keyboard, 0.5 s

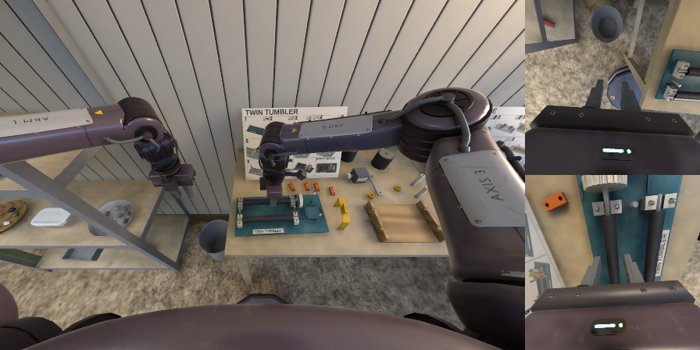R 37 559 352, 0 100 0, 5 0 -100, 38. L -258 487 325, 0 100 0, 100 0 4, 30. Base. Head 0 50. Camera 624, 0 77 64, 100 0 0

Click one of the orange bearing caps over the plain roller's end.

R> d56 r54 w16 q20
